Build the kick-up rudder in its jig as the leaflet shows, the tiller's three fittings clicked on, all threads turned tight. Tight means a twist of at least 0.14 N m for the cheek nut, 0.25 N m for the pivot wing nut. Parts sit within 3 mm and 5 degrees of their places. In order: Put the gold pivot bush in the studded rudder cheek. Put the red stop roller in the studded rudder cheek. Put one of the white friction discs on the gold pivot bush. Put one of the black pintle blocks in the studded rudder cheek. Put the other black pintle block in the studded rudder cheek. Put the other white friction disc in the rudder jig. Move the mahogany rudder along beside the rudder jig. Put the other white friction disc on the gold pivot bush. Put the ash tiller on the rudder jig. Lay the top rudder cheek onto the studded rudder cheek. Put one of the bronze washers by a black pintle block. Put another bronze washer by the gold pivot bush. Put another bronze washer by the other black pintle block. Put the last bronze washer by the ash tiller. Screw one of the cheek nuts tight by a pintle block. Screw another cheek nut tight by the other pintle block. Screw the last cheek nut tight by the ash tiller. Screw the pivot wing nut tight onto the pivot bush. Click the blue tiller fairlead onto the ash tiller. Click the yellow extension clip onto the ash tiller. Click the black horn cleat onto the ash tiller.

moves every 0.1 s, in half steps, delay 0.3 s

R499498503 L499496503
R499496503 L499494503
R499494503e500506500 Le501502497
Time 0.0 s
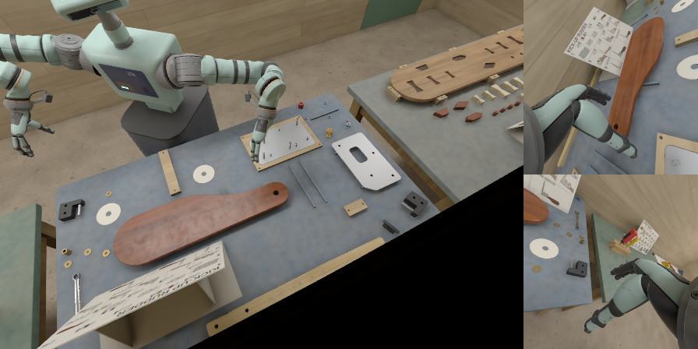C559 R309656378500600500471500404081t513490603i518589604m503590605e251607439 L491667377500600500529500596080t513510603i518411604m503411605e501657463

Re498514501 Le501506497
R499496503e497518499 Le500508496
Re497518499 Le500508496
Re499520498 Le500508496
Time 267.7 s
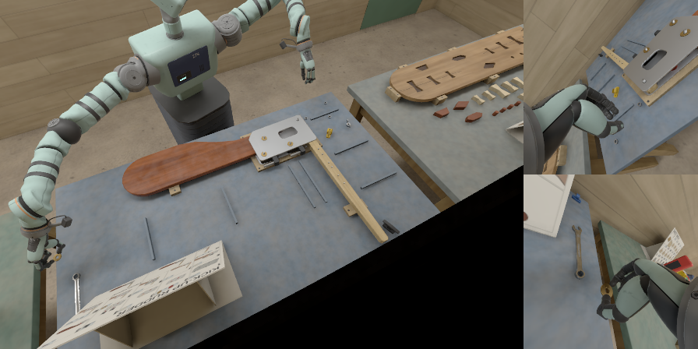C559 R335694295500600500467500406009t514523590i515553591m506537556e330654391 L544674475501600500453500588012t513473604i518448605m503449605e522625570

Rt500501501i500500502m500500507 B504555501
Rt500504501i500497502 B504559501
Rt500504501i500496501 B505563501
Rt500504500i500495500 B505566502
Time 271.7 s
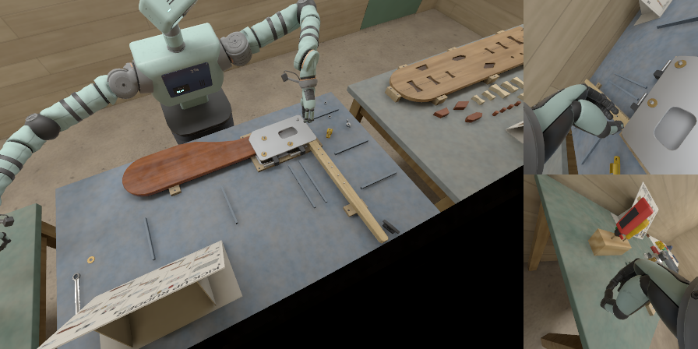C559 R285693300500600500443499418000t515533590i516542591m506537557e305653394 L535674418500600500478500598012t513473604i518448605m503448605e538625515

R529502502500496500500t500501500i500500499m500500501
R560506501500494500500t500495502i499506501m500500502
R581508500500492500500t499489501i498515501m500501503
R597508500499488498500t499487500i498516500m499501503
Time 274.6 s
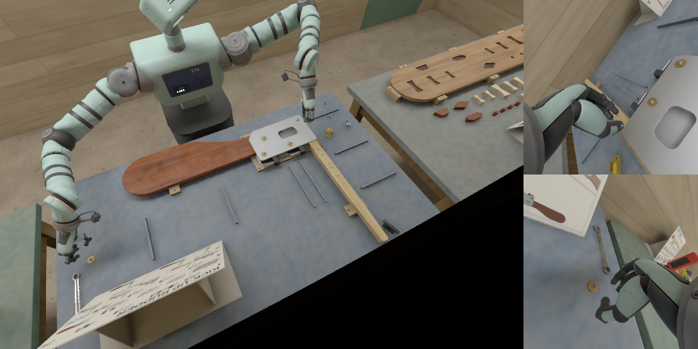C559 R346702298500600500464500407016t514519591i514560592m506537562e317664385 L536674418500600500478500598012t513473604i518448605m503448605e538624515

R500524491
R499522498
R499518503
R499514503
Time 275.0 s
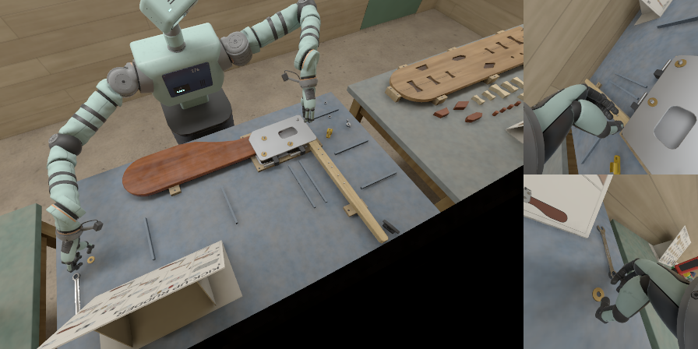C559 R347708294501600500465500406016t514519591i514560592m506537562e321667383 L536674418500600500478500598012t513473604i518448605m503448605e538624515

R499514503
R499512503
R501506502
hold
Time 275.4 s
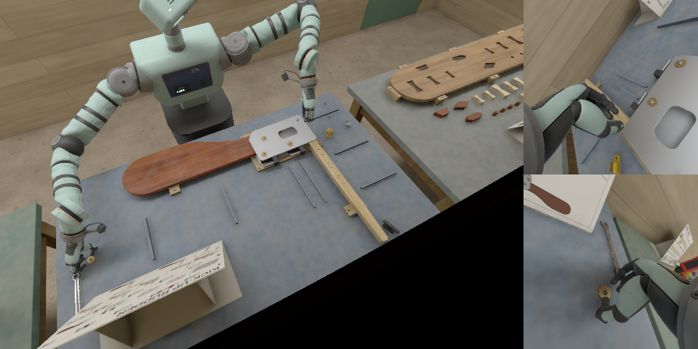C559 R347712294501600500465500406016t514519591i514560592m506537562e321669384 L536674418500600500478500598012t513473604i518448605m503448605e538624515

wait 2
R499502503t501505500i500496501
hold
R499500503i500496501
Ri500496501
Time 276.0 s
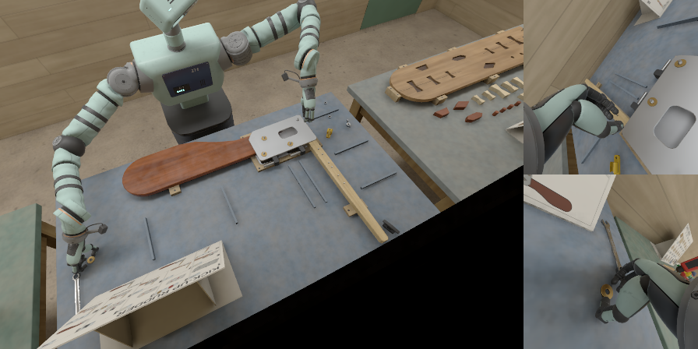C559 R347712294501600499464500407016t514519590i514560591m506537562e321669384 L536674418500600500478500598012t513473604i518448605m503448605e538625515

Ri500496500
Rt500499500i500498500
hold
Rt500501499i501497499m500500498
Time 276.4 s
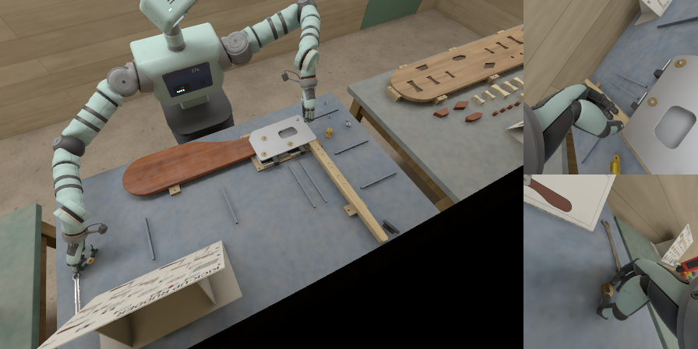C559 R347712294501600499465500407010t514524590i514555591m506537562e321669384 L536674418500600500478500598012t513473604i518448605m503448605e538625515

Ri500498499m500500497
Rt500503499i500496499
Rt500503499m500500497
R499498503
R499496503m500500498
R499494503m500500498
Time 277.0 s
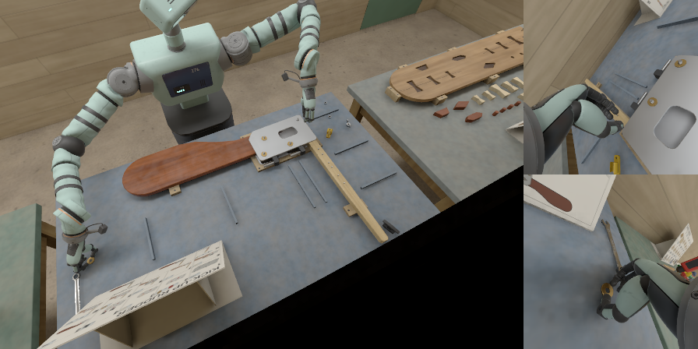C559 R347712294501600500465500406010t514523590i515555591m506537559e321669384 L536674418500600500478500598012t513473604i518448605m503448605e538625515

R499488503
R499482503t501505499i501495499
R499478503i501495498m500501498
R501476502t501506498i501494498
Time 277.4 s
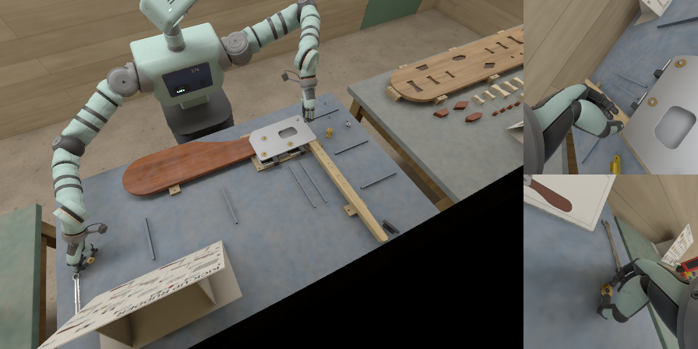C559 R347712294501600500465500406009t514524590i515554591m506537557e321669384 L536674418500600500478500598012t513473604i518448605m503448605e538625515

R501480502
Rt500507497m500500498
R498476501
R498446501
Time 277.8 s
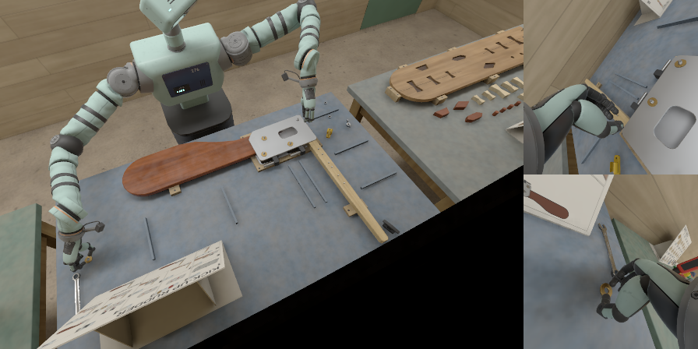C559 R347708294501600500465500406009t515524591i515554592m506538555e321667383 L536674418500600500478500598012t513473604i518448605m503448605e538624515

R499426503
R502424504
R501444502
R499472503
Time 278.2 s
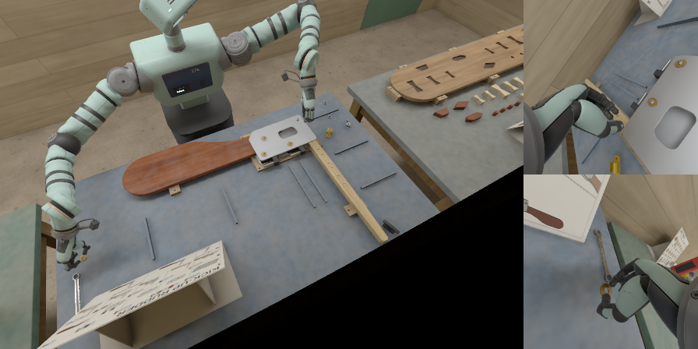C559 R347696294501600500465500406009t515524591i515554592m506537553e320663383 L536674418500600500478500598012t513473604i518448605m503448605e538624515

hold
hold
hold
hold
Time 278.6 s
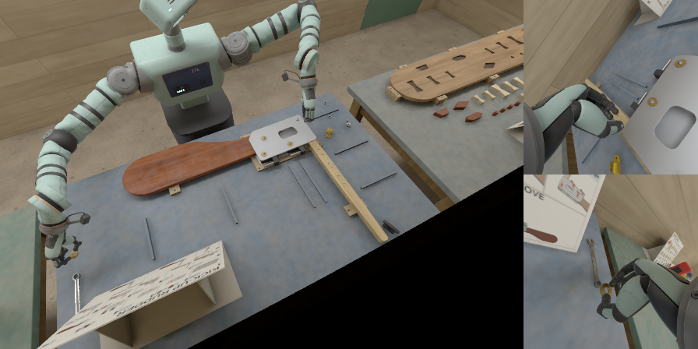C559 R347691294501600500465500406009t515524590i515554592m506537553e321660382 L536674418500600500478500598012t513473604i518448605m503448605e538624515

B500502500
B498507502
B496515505
B495523507
B493531509
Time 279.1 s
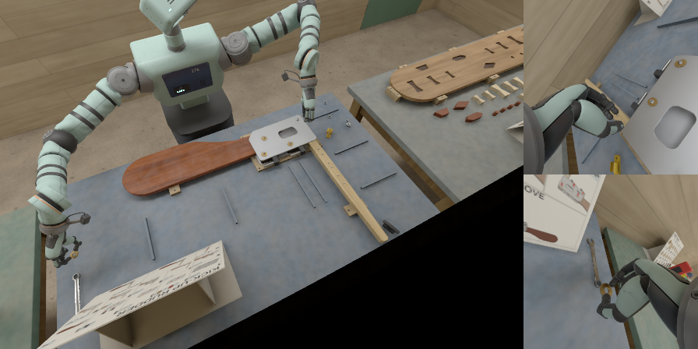C559 R348692294501600500465500406009t515524590i515554592m506537553e322660383 L536674419500600500478500598012t513473604i518448605m503448605e539624516

B491538511
B490545513
B489550515
B487555516
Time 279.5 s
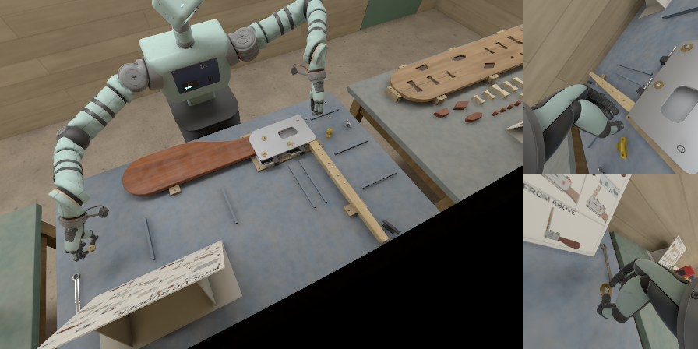C559 R367691303501600500468500405009t515524590i515554592m506537553e335660389 L552674433500600500475500597012t513473604i518448605m503448605e549624528

B486560517
B485563518
Ri501493497 B484566519
B484567520
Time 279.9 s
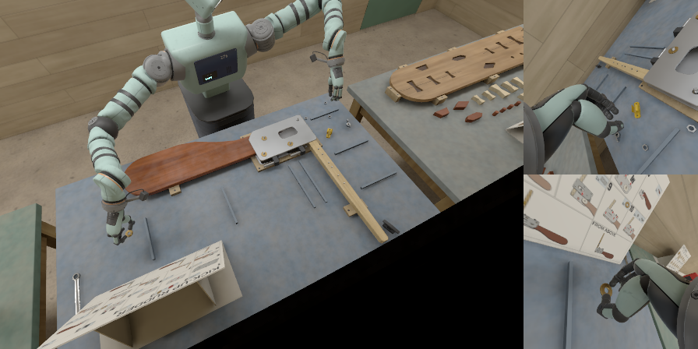C559 R397691317501600500473500404009t515524590i515554592m506537553e360660400 L575674456500600500470500595012t513473604i518448605m503448605e566624550

B484567520
B484567519
B484566519
B485563519
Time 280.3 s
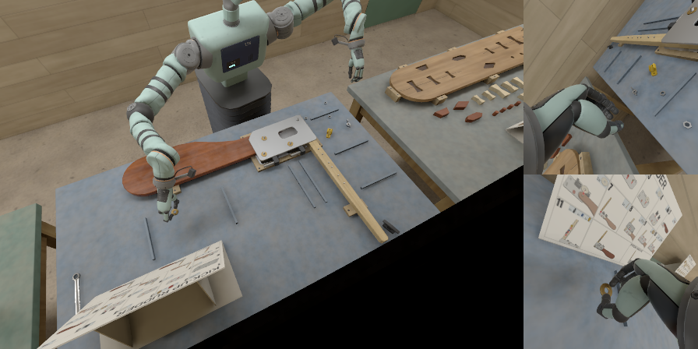C559 R428691333501600500478500402009t515524591i515554592m506537553e389660417 L598674482500600500465500594012t513473604i518448605m503448605e586624579

B486559518
B487555516
B488550514
B490544513
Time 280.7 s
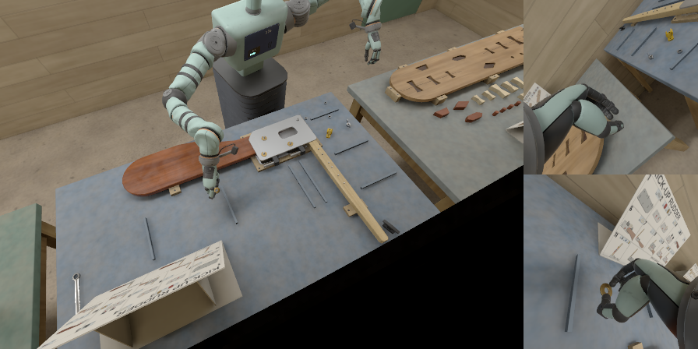C559 R460691353500600500484500401009t515524591i515554592m506537553e416660434 L621674512500600499460501591012t513473604i518448605m503448605e604624607

B492538511
B493531509
B494523507
R495500498 B496515504
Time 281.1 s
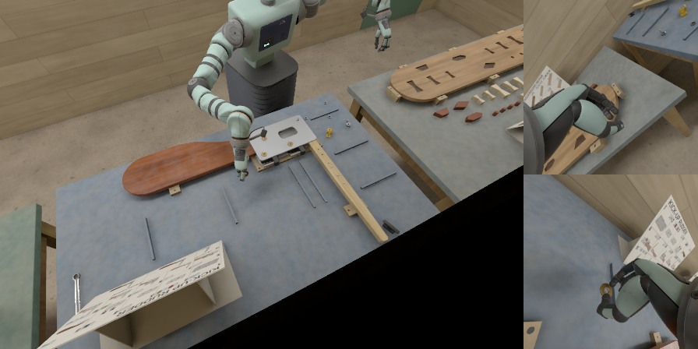C559 R481691368500600500488500401009t515524591i515554592m506537553e435660447 L636674533500600499456501590012t513473604i518448605m503448605e615625627

B499507502
hold
hold
hold
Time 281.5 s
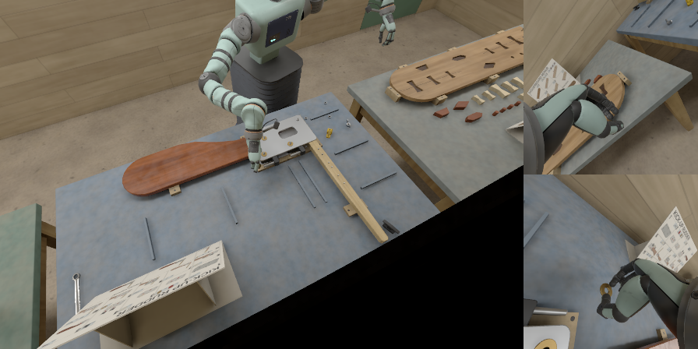C559 R489690374500600500489500401009t515524591i515554592m506537553e442661452 L641674541500600499455501589012t513473604i518448605m503448605e619625634

hold
hold
hold
hold
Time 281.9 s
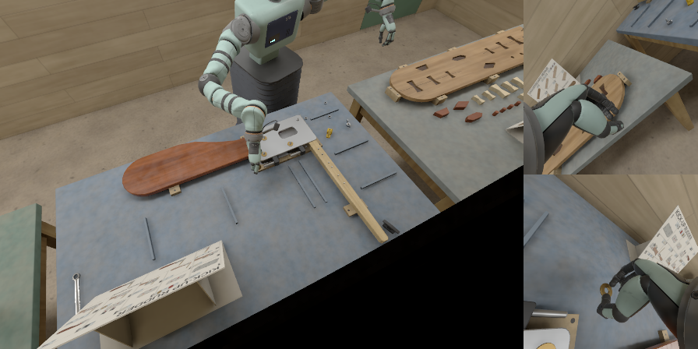C559 R489691373501600500489500401009t515524591i515554592m506537553e442660451 L641674540500600500455500589012t513473604i518448605m503448605e619624635

hold
R509486520499492498500
R523474540499484498500
R536480560501480497500
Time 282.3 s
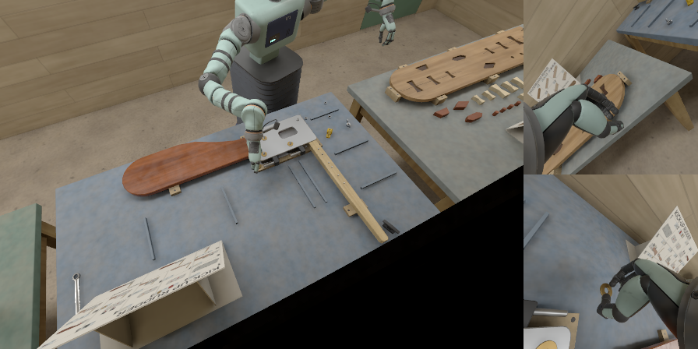C559 R489691373501600500489500401009t515524591i515554592m506537553e442660451 L641674540500600500455500589012t513473604i518448605m503448605e619624634

R546490576502476495500
R551496582502472495500
R552498584502472495500
R552496584502472495500
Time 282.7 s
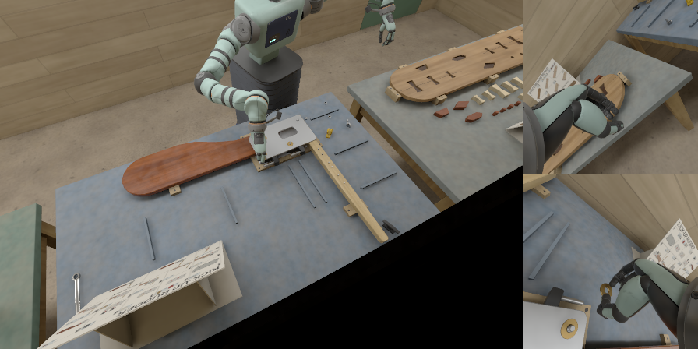C559 R498688387503600500507500400009t515524591i515554592m506537553e436659453 L641674540500600500455500589012t513473604i518448605m503448605e619624634

R553496583502472495500
R553498583504472494500
R552498584504472494500
R552496584504472494500
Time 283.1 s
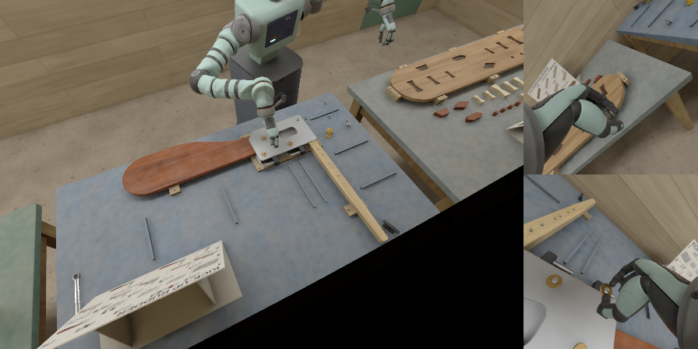C559 R508688403506600501525499403009t515524591i515554592m506537553e432659455 L641674540500600500455500589012t513473604i518448605m503448605e619625634

R553498583504470494500
R553502583503470497500
R550506581503472497500
R541518565505476496500
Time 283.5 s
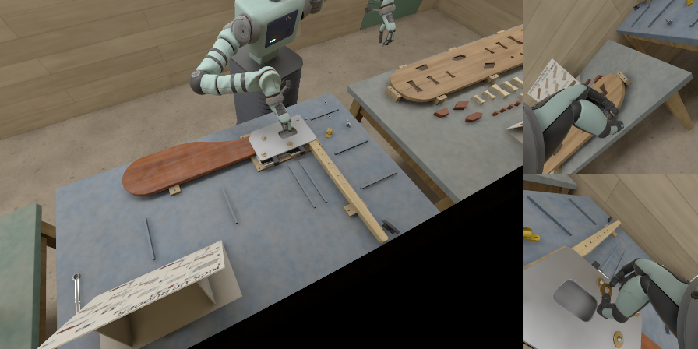C559 R520688421509599504545499411009t515524591i515554592m506537553e433661455 L641674540500600500455500589012t513473604i518448605m503448605e619625634

R528528547505480496500e516538501
R514532526503486497500
R505528511
R500516504
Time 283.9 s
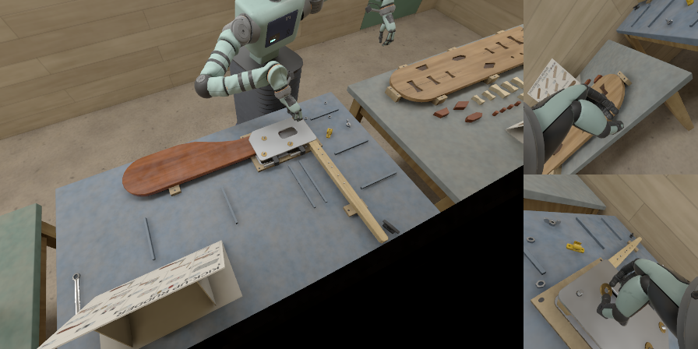C559 R529694436511599508561500421009t515524591i515554592m506537553e437666454 L641674540500600500455500589012t513473604i518448605m503448605e619625634

R499504503500498500500
R498498501
Rt500506498i501493496
hold
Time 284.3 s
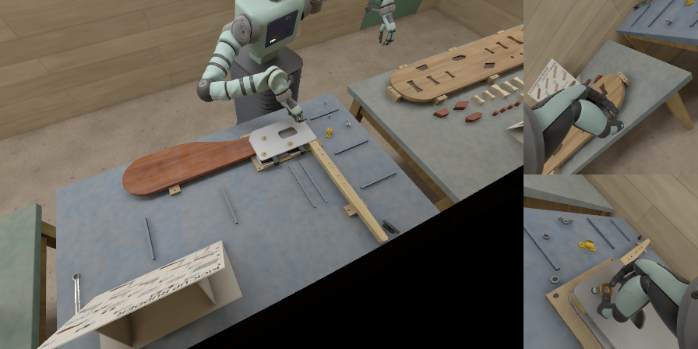C559 R530697437511599509563500422009t515524591i515554592m506537553e437670455 L641674540500600500455500589012t513473604i518448605m503448605e619625634

hold
R503496507494500507500
R510498513490500516500
R510498513490500516500
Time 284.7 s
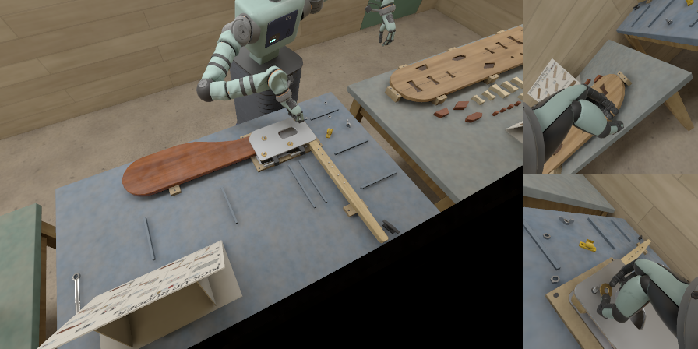C559 R530697437511599509563500422009t515524591i515553591m506537553e437670455 L641674540500600500455500589012t513473604i518448605m503448605e619625634

R508498512492500512500
R503500507494500507500
R499504503
R498506501
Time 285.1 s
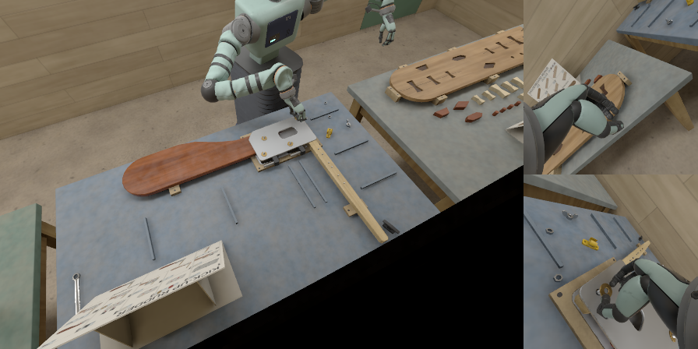C559 R532697439500600502563501422009t515524591i515553591m506537553e443668452 L641674540500600500455500589012t513473604i518448605m503448605e619625634

R498508501
R498512501
R498514501
R498508501
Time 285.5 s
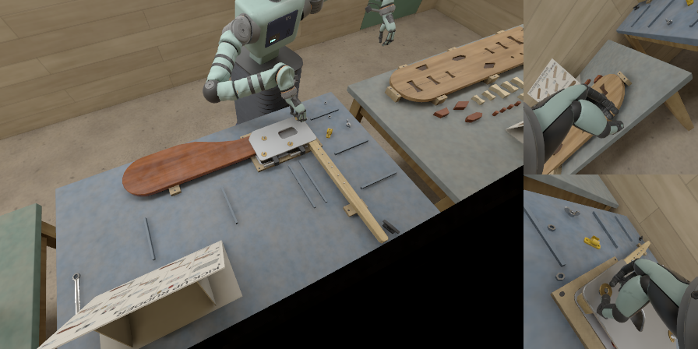C559 R532699439499600501563501422009t515523591i515553591m506537553e444670453 L641674540500600500455500589012t513473604i518448605m503448605e619625634

hold
hold
Rt500503499i500497499
Rt500500501i500499500
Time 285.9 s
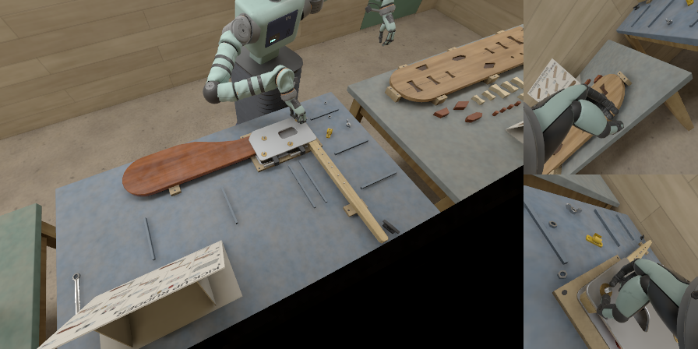C559 R532701439499600501563501422009t514523591i515553591m506537553e444671453 L641674540500600500455501589012t513473604i518448605m503448605e619625634

Rt500499500i500501500
Rt500498500i500502500
Rt500497501i500503500
Rt500496501i500504500
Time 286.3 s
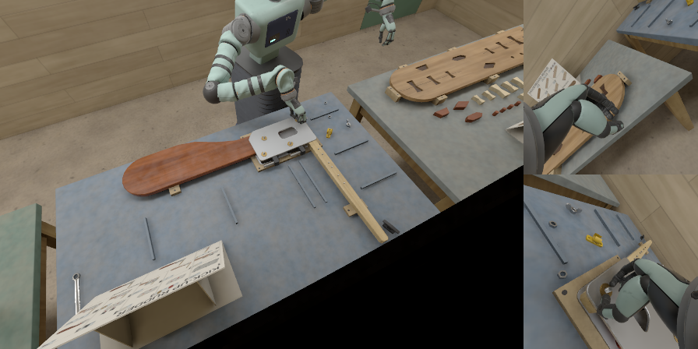C559 R532701439499600501563501422010t514523591i515553591m506537553e444671453 L641674540500600500455500589012t513473604i518448605m503448605e619625634

Rt499495501i499504500
Rt499496500
Rt499497500
Rt500498499
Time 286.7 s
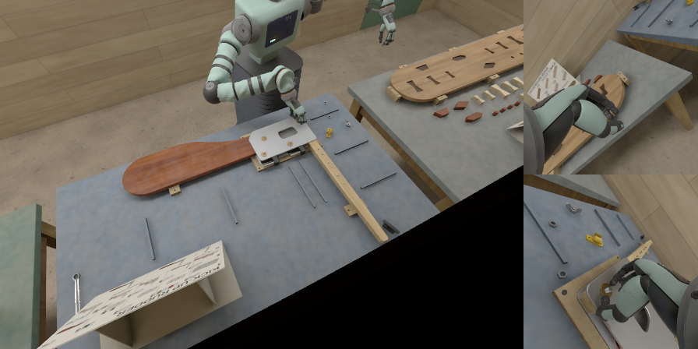C559 R532701439499600501563501422015t514520591i515557591m506537553e444671453 L641674540500600500455500589012t513473604i518448605m503448605e619625634

R498492501
R498482501t501500500
R499472503t500502500m500499503
R499464503t500502500m500500505
R498458501t500502500m500500505
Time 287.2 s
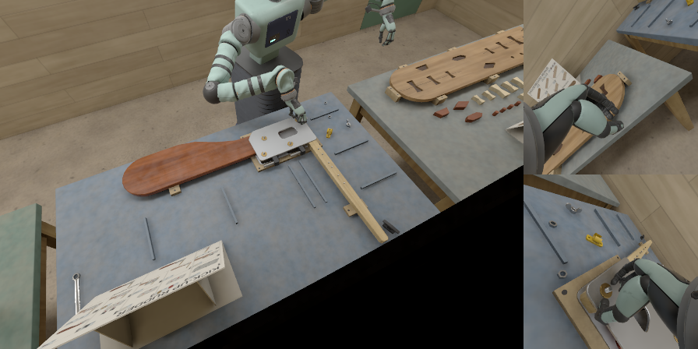C559 R532700439499600501563501422019t514517590i514559591m506537553e444670453 L641674540500600500455500589012t513473604i518448605m503448605e619625634

R498454501m500500505
R498462501m500500504
Rm500500504
R498494501
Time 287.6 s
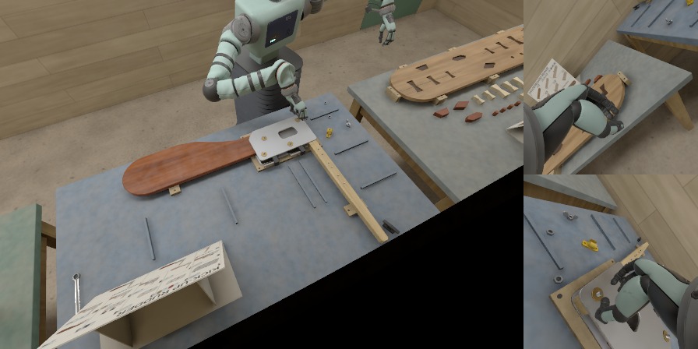C559 R532693439499600500563501422016t514519591i514559591m506537558e445665451 L641674540500600500455500589012t513473604i518448605m503448605e619625634

hold
hold
hold
Rt503501501i500503502m500500501
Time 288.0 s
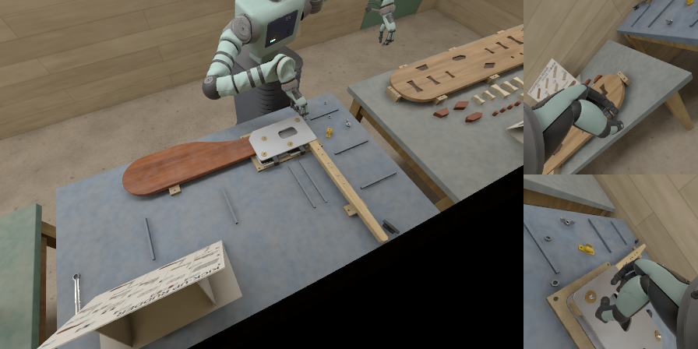C559 R532689439499600501563501422016t514520591i514559591m506537562e445663451 L641674540500600500455500589012t513473604i518448605m503448605e619625634

Rt522513502i499518507m499501514
Rt537529496i502541504m498522537
Rt539544484i504549495m497566538
Rt521551473i506539488m499584515
Rt498545472i507521488m500573487
Rt491528481
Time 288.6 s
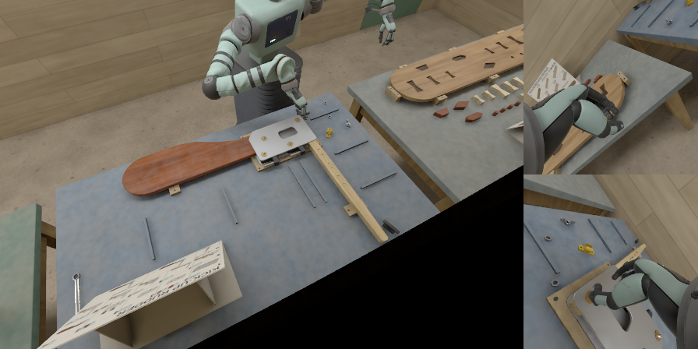C559 R532689439499600501563501422025t555550586i516603595m503573606e445663451 L641674540500600500455500589012t513473604i518448605m503448605e619625634

Rt493512492i502500500m501512489
Rt497496504i496482514m500484510
Rt494482511i493453522m500440516
Rt485470511i494434517m501415489
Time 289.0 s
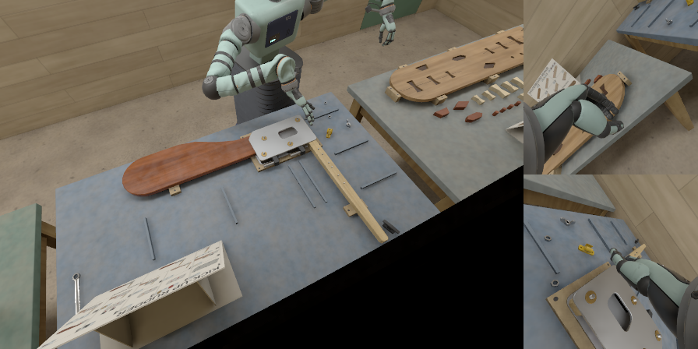C559 R532689439499600501563501422024t551585563i521616586m503627588e445663451 L641674540500600500455500589012t513473604i518448605m503448605e619625634

Rt474462502i497444507m502430464
Rt475469495i500466498m502465460
Rt483479495i500488498
Ri500496499m500499493
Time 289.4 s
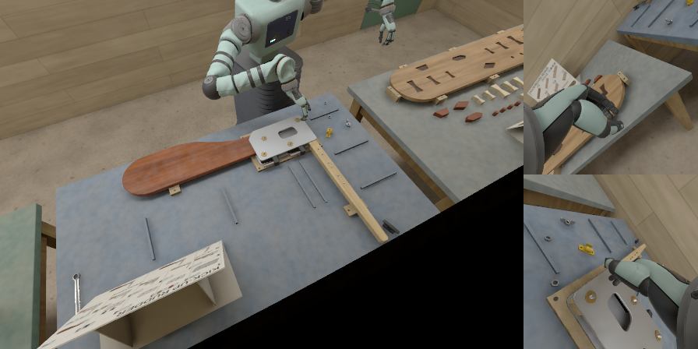C559 R532689439499600501563501422000t532554573i514551607m505540576e445663451 L641674540500600500455500589012t513473604i518448605m503448605e619625634

Rt496495498i500499500m500499497
R506496489499500498500t498498498i500498500
R521496464495500494500t498498499i501496499
R537496441493500490500t499499499
